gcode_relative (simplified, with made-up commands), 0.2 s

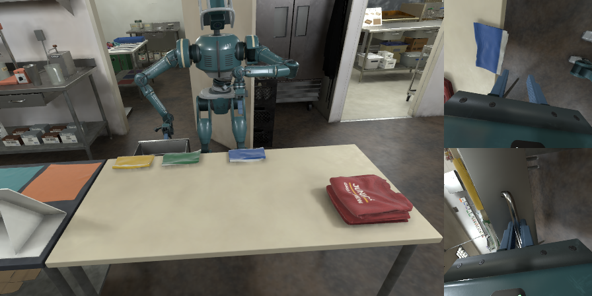R 325 -367 714, 91 0 -40, -40 -1 -91, 12. L 444 104 959, 34 1 -94, -94 0 -34, 39. Base. Camera 1707 -5 1524, -85 0 -53, 3 100 -5

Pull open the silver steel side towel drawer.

T1 G91 G1 X-5.0 Y0.5 Z0.0 A0.0 B0.0 C0.0 S0.0
